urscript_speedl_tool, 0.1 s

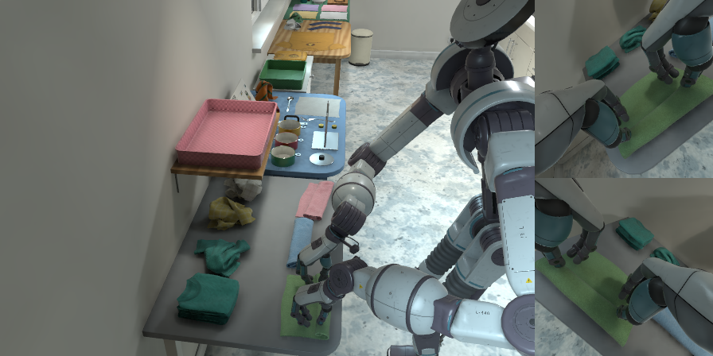R 146 1107 1055, 11 99 -1, -99 11 -3, 14, tips 21 41 153, 30 76 155, 6 75 154. L 126 1109 897, 11 99 -2, 95 -11 -31, 14, tips 21 -41 153, 30 -75 155, 5 -75 154. Base. Camera 1892, -1 56 83, 100 1 0

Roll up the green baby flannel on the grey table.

speedl(in_tool([-0.014, -0.001, -0.022, -0.13, 0.00, 0.11]), a=5) # right
rq_move(224) # right
set_thumb([0.000, 0.000, 0.000]) # right
set_index([0.000, 0.000, 0.000]) # right
set_middle([0.000, 0.000, 0.000]) # right
speedl(in_tool([0.011, -0.014, -0.017, 0.11, -0.04, 0.11]), a=5) # left
rq_move(224) # left
set_thumb([0.000, 0.000, 0.000]) # left
set_index([0.000, 0.000, 0.000]) # left
set_middle([0.000, 0.000, 0.000]) # left
set_base([0.000, 0.000, 0.00])
